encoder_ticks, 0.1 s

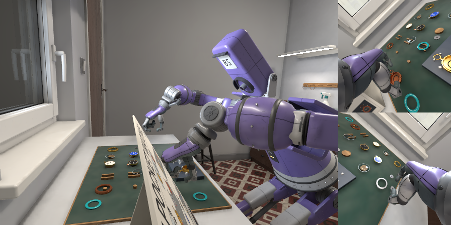R joints 148 70 -98 120 -104 67 -136, 540 -242 861, 1 1 -100, 99 17 1, 15, tips 18 26 106, 17 68 108, 6 44 74, -10 40 66. L joints 150 66 -105 121 75 -61 44, 539 210 832, -1 0 -100, -96 27 1, 33, tips 15 -14 109, 15 -80 110, 6 -43 74, -10 -40 66. Torso joints 213. Base. Camera 675 717 1114, -21 -96 -15, -98 21 3
3733,2847,938,3414,864,2814,501,15,18,26,106,17,68,108,6,44,74,-10,40,66,3755,2799,849,3422,2899,1350,2553,33,15,-14,109,15,-80,110,6,-43,74,-10,-40,66,213,0,0,2048

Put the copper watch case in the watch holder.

3734,2847,938,3414,864,2815,501,16,18,25,106,17,69,108,6,43,74,-10,40,66,3730,2822,852,3370,2966,1413,2368,32,15,-14,109,15,-80,110,6,-44,74,-10,-40,66,213,0,0,2048
